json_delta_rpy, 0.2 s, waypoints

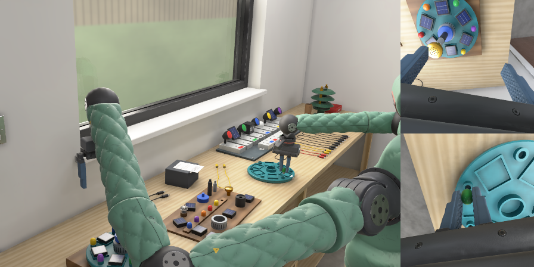R 729 -218 64, 0 0 -100, 87 50 1, 16. L 546 715 310, 0 0 -100, 0 100 0, 110. Base. Camera -464 1154 804, 76 -57 -31, -59 -81 4

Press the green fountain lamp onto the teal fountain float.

{"right": {"position": {"x": 1.4, "y": 0.1, "z": -3.7}, "rotation": {"roll": -0.1, "pitch": -0.1, "yaw": 0.0}, "grip": 0.00}, "left": {"position": {"x": 0.2, "y": 0.0, "z": 0.1}, "rotation": {"roll": 0.1, "pitch": 0.0, "yaw": 0.0}}, "base": {"forward": 0.0, "left": 0.4, "turn_left": 0.0}}
